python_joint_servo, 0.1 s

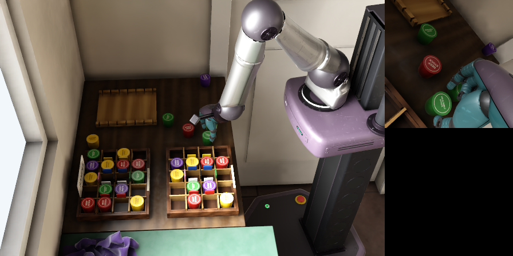R joints -15 46 -17 130 91 -25 -9, 378 -113 55, 0 0 -100, 18 -98 0, 31, tips 15 15 124, 15 78 125, 7 44 74, -10 41 66, -21 39 59. Torso joints 764. Base. Camera 687 1018 1287, -15 -68 -72, -98 22 0
arm.servo_j([-0.263, 0.802, -0.290, 2.265, 1.596, -0.435, -0.155])
arm.gripper.move(0.031)
arm.move_thumb(0.015, 0.015, 0.124)
arm.move_index(0.015, 0.078, 0.125)
arm.move_middle(0.007, 0.044, 0.074)
arm.move_ring(-0.010, 0.041, 0.066)
arm.move_little(-0.021, 0.039, 0.059)
torso.move(0.764)
base.move(0.000, 0.000, 0.000)

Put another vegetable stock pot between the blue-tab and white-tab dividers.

arm.servo_j([-0.265, 0.845, -0.289, 2.249, 1.554, -0.429, -0.096])
arm.move_thumb(0.015, 0.016, 0.124)
arm.move_little(-0.021, 0.040, 0.059)
